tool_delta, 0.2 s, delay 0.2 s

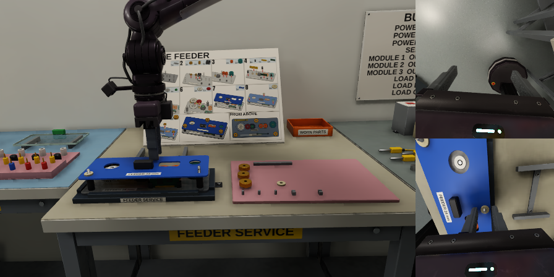R -127 241 652, 0 100 0, 2 0 100, 28. L -429 150 269, 0 100 0, 65 0 76, 110. Base. Camera 307, -1 31 95, 100 4 0

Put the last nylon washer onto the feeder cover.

R431484466500500500500 L500500500500500500500 B500500500
